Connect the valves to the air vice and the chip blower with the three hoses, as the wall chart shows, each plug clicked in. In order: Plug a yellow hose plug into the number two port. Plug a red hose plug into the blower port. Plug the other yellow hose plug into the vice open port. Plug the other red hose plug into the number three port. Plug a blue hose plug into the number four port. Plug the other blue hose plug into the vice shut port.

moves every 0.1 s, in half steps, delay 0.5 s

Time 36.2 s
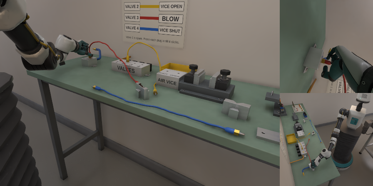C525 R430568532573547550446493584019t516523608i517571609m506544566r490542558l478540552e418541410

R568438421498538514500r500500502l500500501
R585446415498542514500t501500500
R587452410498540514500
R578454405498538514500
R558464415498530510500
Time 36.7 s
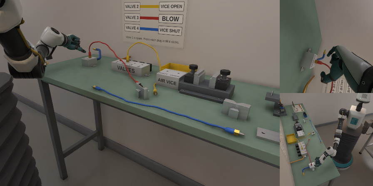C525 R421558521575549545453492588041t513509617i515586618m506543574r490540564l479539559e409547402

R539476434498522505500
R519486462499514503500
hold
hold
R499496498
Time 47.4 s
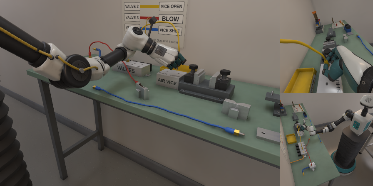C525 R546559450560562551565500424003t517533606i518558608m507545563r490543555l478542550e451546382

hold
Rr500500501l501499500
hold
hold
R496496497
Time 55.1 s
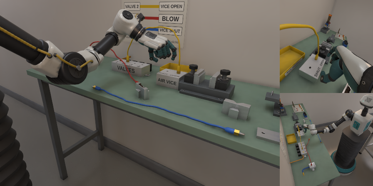C525 R527553446535592516586476454040t514509617i515585618m507543574r491540566l479539559e447545387

hold
hold
hold
hold
R497498499
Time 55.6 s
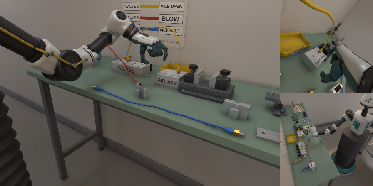C525 R520555449528596496593472478041t515509617i515585618m507543574r491540566l479539559e442544392

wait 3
R483498493494494501500t501502497i500495493
R468500485486488503500t502512490i501488490
R448504477471480505500i502489491
R435506468462474508500t501509493i501491496
R428508467455470509500t501506497
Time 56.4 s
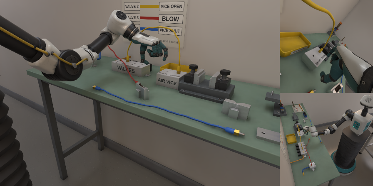C525 R520556449528596497593472478041t515509617i515585618m507543574r491540566l479539559e442544392

R432510476453468510500t500501499i501492498m500500499r500501499l500500499
R446512509453466510500t500499500i500499500m499500500r499500500l500499500
R466516544453468510500t500501500
R481524565453468510500t500504499i500498500
R490536565455468509500t501512497i502489496m500500497r500501498l500501498
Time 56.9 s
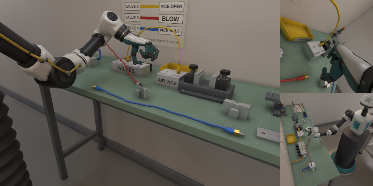C525 R509557443525595480597474499021t516521607i517571608m507543574r491540566l479539559e437549390

R495544540463472507500t500501500i500501500m501500500r500501500l500501500
R500544513474480506500r500500501
R502526499488490504500
R501508497t500497501
hold
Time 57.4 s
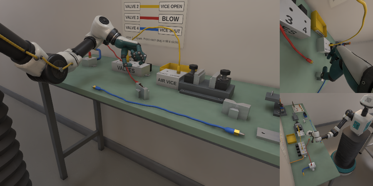C525 R499563450528582450593490535015t517525606i517567607m506543574r490540566l479539560e429547395

hold
hold
R500512496t500502499i500498500
R504530489t501508498i501493498m500500498r500501498l500500498
R504542487t500504499i500497499m499500500r500500499l500499500
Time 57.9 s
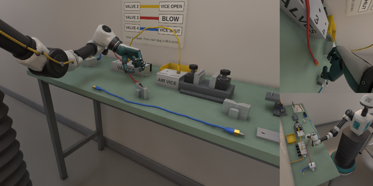C525 R499570453531574441588500547017t517525606i517569607m507543574r490540566l479540560e429544399

R504542487t501509497i501492497m500500498r500500498l501500498
R503534487t500497501i500502502m500500502r500500501l501500501
R502526490
R501516493
R498510496t500498501
hold
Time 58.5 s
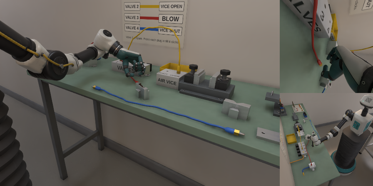C525 R500576452531574441588500547010t517529605i518565606m506543573r490540565l478539559e429545397

R497498499
hold
hold
Rt500505500i500495500
hold
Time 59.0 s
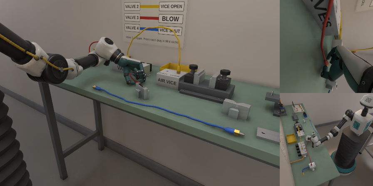C525 R501583450531574441588500547013t517527606i518567608m506543575r490540566l479539559e429547395

Ri500495500
Rt500502500i501495500
Ri501495500
Rt500502500i501495500
Rt500499499i500499499
Rt501504497i501495497m500500498r500500499l500500499
Rt501510495i501491494m500500497r500500497l500500497
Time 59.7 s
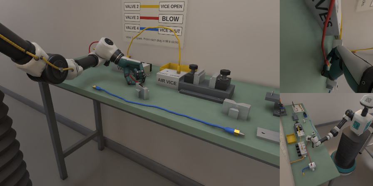C525 R501583450531574441588500547007t517531607i518562608m506543575r490540566l479539559e429547395

Rm500500497
Rt500504498i501495497m500500497r500500497l501500497
Rm500500497r500500497l501501498
Rm500500497l501501498
Rm500500497r500500497l500500498
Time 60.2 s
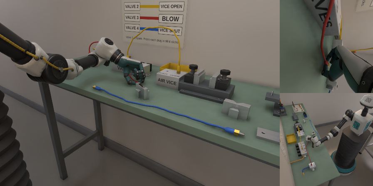C525 R501583450531574441588500547004t518532606i519558608m506543574r490540566l479539559e429547395

hold
R497494499t500505497i501493496m500500497r500501497l500500498
R496482502t501507496i502491495m500500497l500501498
R495464503502500499500m500500497r500501498
R495442507515504504500t500509496i502489495m500501498r500501498l500501499
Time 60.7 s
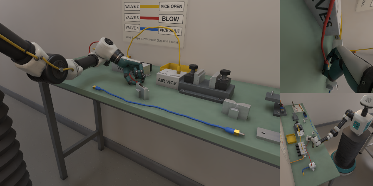C525 R501583450531574441588500547003t518533606i518558608m507543568r490540560l479540554e429547395

R494428510530508507500l500501499
R494426514544512507500
R492436520550514511500i502489494m500501499r499502499
R491448527551514513500
R492452529552514510500
R490454530552514510500
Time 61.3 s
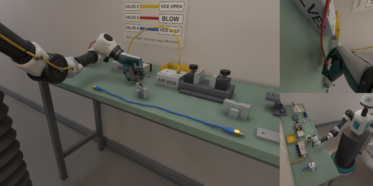C525 R501577451530577444589499546003t518533606i519558608m507544564r490541557l478541552e429547396

R489456528553514512500
R491458527553514512500
R490460525553514512500
R490460525553514512500
R489460528553514512500
